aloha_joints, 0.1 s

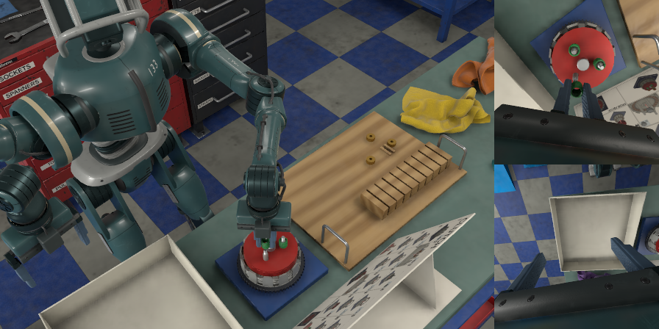R joints -7 118 26 105 -59 99 -155, 360 -390 1187, 0 0 -100, 0 100 0, 110. L joints 88 -2 -77 51 80 -99 0, 553 -29 1023, 0 0 -100, 80 60 0, 19. Torso joints 417. Base. Camera 1023 -509 2032, -49 46 -74, 73 68 -6
[1.539, -0.044, -1.340, 0.898, 1.401, -1.734, -0.002, 0.17, -0.120, 2.054, 0.451, 1.829, -1.022, 1.720, -2.701, 1.00, 0.417, 0.000, 0.000, 0.000]

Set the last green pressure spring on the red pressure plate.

[1.535, -0.056, -1.341, 0.884, 1.395, -1.725, -0.004, 0.13, -0.119, 2.053, 0.451, 1.829, -1.021, 1.720, -2.701, 1.00, 0.417, 0.000, 0.000, 0.000]
